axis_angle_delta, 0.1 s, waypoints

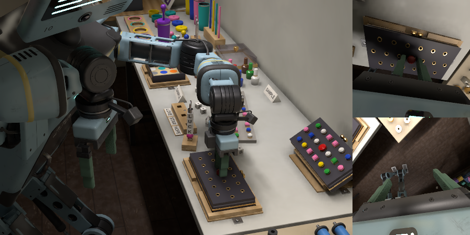R 332 -314 260, 0 0 -100, 0 -100 0, 110. L 534 7 61, -1 0 -100, 44 -90 0, 30. Base. Camera 670 -1060 827, -21 84 -50, 97 24 0

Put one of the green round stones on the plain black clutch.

right position: 0.0 0.0 0.0
left position: -0.1 0.5 0.9; rotation: 0.17 0.15 -0.97 0.5
base: 0.0 0.0 0.0
